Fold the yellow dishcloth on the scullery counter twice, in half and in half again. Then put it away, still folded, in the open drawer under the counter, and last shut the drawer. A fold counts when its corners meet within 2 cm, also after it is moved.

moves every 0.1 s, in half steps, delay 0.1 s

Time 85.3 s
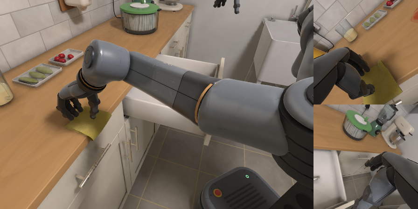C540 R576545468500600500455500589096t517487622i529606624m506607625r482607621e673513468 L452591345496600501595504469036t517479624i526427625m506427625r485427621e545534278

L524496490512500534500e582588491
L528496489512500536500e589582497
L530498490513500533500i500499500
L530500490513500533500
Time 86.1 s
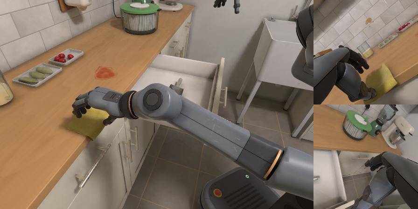C540 R576545467500600500455500589096t517487622i529606624m506607625r482607621e673513468 L462590341446583517578556474050t517486624i527420624m506420625r484420621e587572286

L518528491512500536500
L513540495512500536500
L507548497512500534500
L503548501511500532500
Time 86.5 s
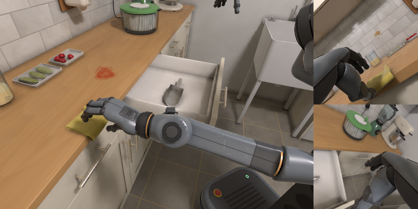C540 R576545467500600500455500589096t517487622i529606624m506607625r482607621e673513468 L465595340429567523563575479050t517486624i527420624m506420625r484420621e599584303

L494540502510500526500e501528566
L483524505506500515500e483516526
L471510507502498506500e472508505
L465502510e467506498
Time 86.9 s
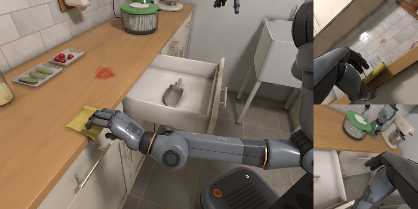C540 R576545468500600500455500589096t517487622i529606624m506607625r482607621e673513468 L464603341418551527548586484050t517486624i527420624m506420625r484420621e600591317

L470498510500500500500
L483498507
hold
hold
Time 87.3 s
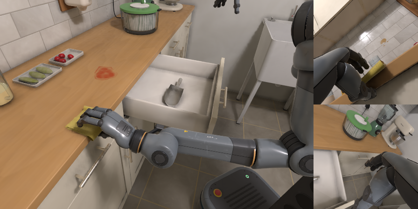C540 R576545467500600500455500589096t517487622i529606624m506607625r482607621e673513468 L458603343418550527547587484050t517486624i527420624m506420625r484420621e594592317

hold
L502500499t500496500i500504500m500504500r500504500
L502498499t500495500i500505500m500505500r500505500
L504496499t500495500m500505500r500505500e503496490
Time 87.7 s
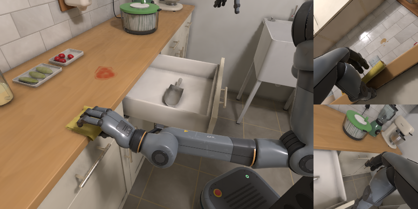C540 R576545467500600500455500589096t517487622i529606624m506607625r482607621e673513468 L458603342418550527547587484049t517486624i527421625m506421625r484420621e594592317

L504496499t500495500i500505500m500505500r501506500e504496488
L504496499t500495500i500504500m500505500r501506500e503496490
Lt500496500i500504500m500505500r501506500
L502496499t500495500i500504500m500505500r501506500
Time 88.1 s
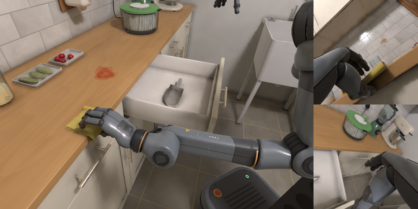C540 R576545467500600500455500589096t517487622i529606624m506607625r482607621e673513468 L459602342418550527547587484036t517480624i526427624m506428625r485428621e595591316

L502496499t500495500i500504500m500506500r501506500
L504496499t500494500i500504500m500506500r501506500
L504498499t500494499i500504500m500506499r501506499e503496490
L504498499t500494499i500504500m500506499r501506499e502494488
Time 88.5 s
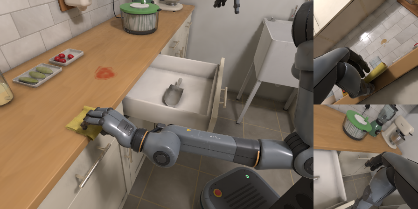C540 R576545467500600500455500589096t517487622i529606624m506607625r482607621e673513468 L459601342418550527547587484025t517475624i525432624m506435625r486435621e595591315

L502496499t500495500i500504500m500505500r501506500e503496492
L503496501t500496500i500504500m500504500e502498495
L504496500t500496500i500504500m500504500r500505500
Lt500495500i500505500m500505500r501506500
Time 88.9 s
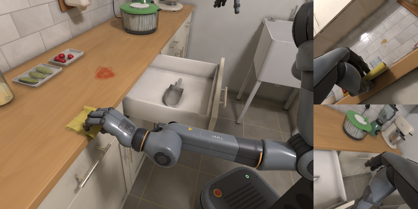C540 R576545467500600500455500589096t517487622i529606624m506607625r482607621e673513468 L460601342418550527547587484014t517469624i525437625m506441624r486442621e596590313

L502498499t500495500i500505500
L502498499t500495500i500505500m500505500r500505500
Lt500495500i500505500m500505500r500505500
Lt500494500i500505500m500505500
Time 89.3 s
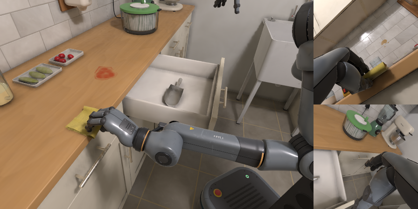C540 R576545467500600500455500589096t517487622i529606624m506607625r482607621e673513468 L460600342418550527547587484003t517464624i524442625m506446625r487448621e597590313

Lt500494500i499505500m500505500
Lt500492499i499506499
Li499506499
Lt501491498i500504499
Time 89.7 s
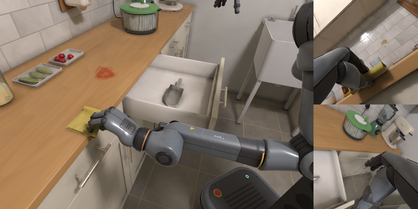C540 R576545467500600500455500589096t517487622i529606624m506607625r482607621e673513468 L460600342418550527547587484000t516462625i524447625m506449626r487452621e597590313

Lt501486496i499506498m500506497
Lt502482494i499509496m500507496
Lt502481494
hold
L497500499
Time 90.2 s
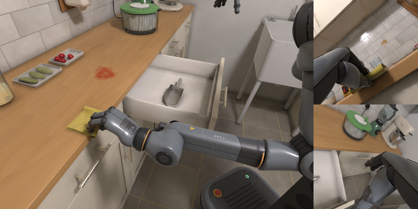C540 R576545467500600500455500589096t517487622i529606624m506607625r482607621e673513468 L460600342418550527547587484000t516463625i524449625m506449626r487452621e597590313

Le499496492
L498498501
L498494501499500498500
L497482503496500491500
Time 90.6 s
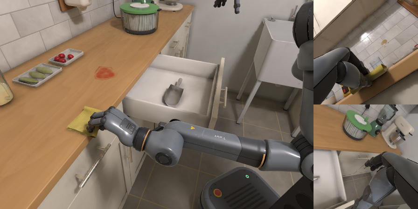C540 R576545467500600500455500589096t517487622i529606624m506607625r482607621e673513468 L460600342418550527548587484000t516463625i524449625m506450626r487452621e597589312

L498470505493500483500
L499460509492500475500
L503454514490500470500
L509454518489500468500
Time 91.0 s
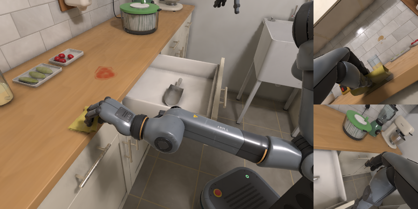C540 R576545467500600500455500589096t517487622i529606624m506607625r482607621e673513468 L460593343426563524560578480000t516463625i524449625m506450626r487452621e596589312

L513460523488502466500
L515464526488502466500e460492471
L517468527488500466500e450486462
L518470529488500466500e442484463
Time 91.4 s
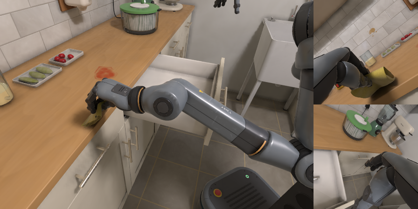C540 R576545467500600500455500589096t517487622i529606624m506607625r482607621e673513468 L463585348444581519577559474000t516463625i524449625m506449626r487452621e590588308

L518470529487500468500e432484471
L518468529487500468500e423484481
L517470527489500468500
L513476521491500473500
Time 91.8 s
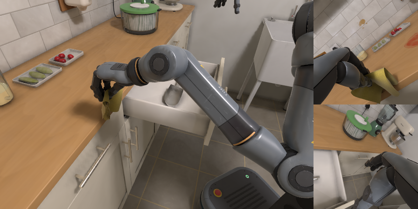C540 R576545467500600500455500589096t517487622i529606624m506607625r482607621e673513468 L468579354465593511588536471000t516463625i524449625m506449626r487452621e576585302

L510482515493500481500
L506490509496500489500
hold
hold
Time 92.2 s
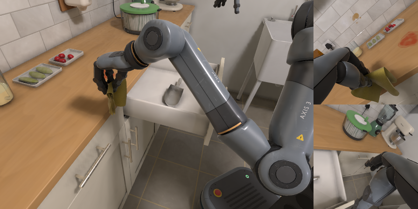C540 R576545467500600500455500589096t517487622i529606624m506607625r482607621e673513468 L470576357477597507592524470000t516463625i524449625m506449626r487452621e565582301

hold
hold
hold
hold
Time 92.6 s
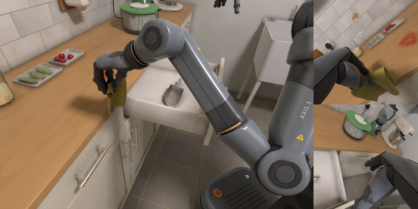C540 R576545467500600500455500589096t517487622i529606624m506607625r482607621e673513468 L470576357477597507592524470000t516463625i524449625m506449626r487452621e565582301

hold
hold
hold
hold
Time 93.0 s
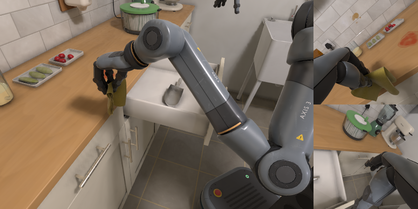C540 R576545467500600500455500589096t517487622i529606624m506607625r482607621e673513468 L470576357477597507592524470000t516463625i524449625m506449626r487452621e565582301

hold
hold
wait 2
L511500522
L521500548
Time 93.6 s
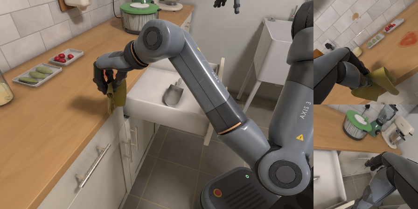C540 R576545467500600500455500589096t517487622i529606624m506607625r482607621e673513468 L470576357477597507592524470000t516463625i524449625m506449626r487452621e565582301

L531500572
L539498586
L542498593
L542500595
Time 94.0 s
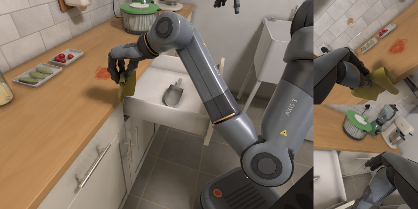C540 R576545467500600500455500589096t517487622i529606624m506607625r482607621e673513468 L477576374477597507592524470000t516463625i524449625m506449626r487452621e562584306

L542500595
L540500594
L540502594
L541510591
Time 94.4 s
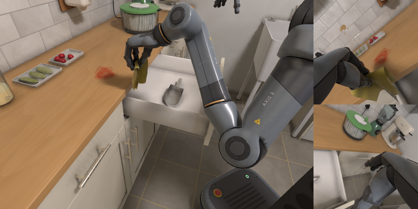C540 R576545467500600500455500589096t517487622i529606624m506607625r482607621e673513468 L486576394477597507592524470000t516463625i524449625m506449626r487452621e555587317

L536534580e491506536
L527558562503502503500e509506512
L517580536504502505500e528508484
L507594512502500506500e538508470
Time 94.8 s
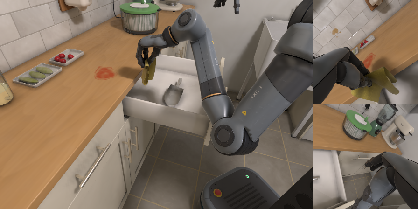C540 R576545468500600500455500589096t517487622i529606624m506607625r482607621e673513468 L493585411475597508592526469000t516463625i524449625m506449626r487452621e552588325

L499598503e537504468
L494594502501500504500e530502473
L491588504e523502482
L488586503e516504491
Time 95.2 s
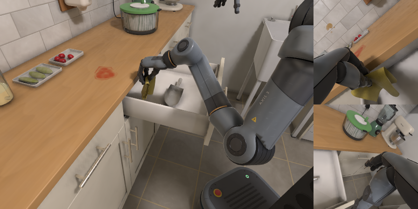C540 R576545467500600500455500589096t517487622i529606624m506607625r482607621e673513468 L492606411472596508591529470000t516463625i524449625m506449626r487452621e559589320

L494576500501500497500e513502495
L506564498500500496500e515502494
L525544492500500494500
L540528486496500491500
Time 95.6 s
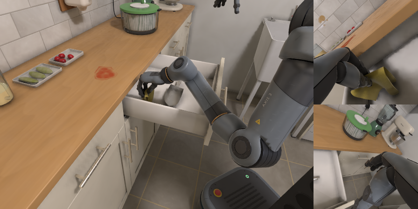C540 R576545467500600500455500589096t517487622i529606624m506607625r482607621e673513468 L492622411474596508591527470000t516463625i524449625m506449626r487452621e563590318

L547522483495500487500
L547526483493500483500
L544530487494500481500
L540534486494500481500
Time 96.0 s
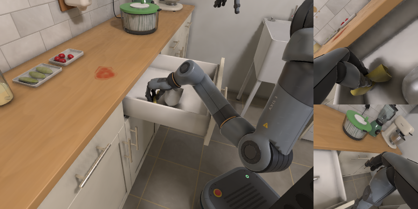C540 R576545467500600500455500589096t517487622i529606624m506607625r482607621e673513468 L503627408484599505594516469000t516463625i524449625m506449626r487452621e568590316

L536534488493500483500
L532532489494500485500
L527530491495500487500
L519526493496500491500
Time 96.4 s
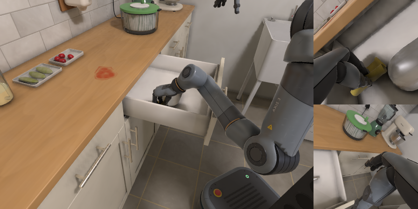C540 R576545467500600500455500589096t517487622i529606624m506607625r482607621e673513468 L511635405496600501595504469000t516463625i524449625m506449626r487452621e571591315

L509516496
L504506499
hold
hold
Lm500506497
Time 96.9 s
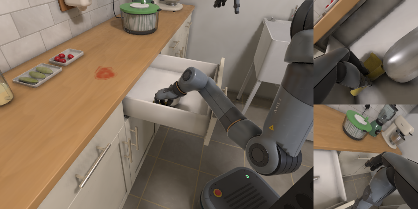C540 R576545467500600500455500589096t517487622i529606624m506607625r482607621e673513468 L513638404499600500595500469000t516463625i524449625m506449626r487452621e573591314

Lt502490497i500500499m500499499r499494501
L502498499499500498500t501505499i501488502m500485501r498483502
L504498499t501516498i502480500m500482500r498481500
L506498498t501519498i502478499m500480500r498482499
L509498496t500514499m500489498
